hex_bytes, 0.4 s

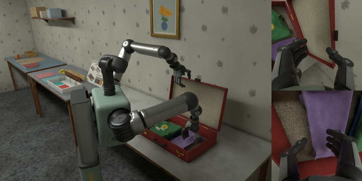R 326 888 1304, -10 99 11, -63 -15 76, 53, tips 0 -36 145, 23 35 147, 0 35 146, -23 35 147. L 319 522 1477, 47 79 39, 76 -59 27, 53, tips 0 36 145, 23 -35 146, 0 -35 147, -23 -35 147. Base. Camera 949, -2 36 93, 100 6 0

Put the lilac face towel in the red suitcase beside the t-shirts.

7E47CE9197CB8007FF93C8008008008008008008008008008008008008B596F76E6E78625AE948800800800800800800800800800800800800800800800
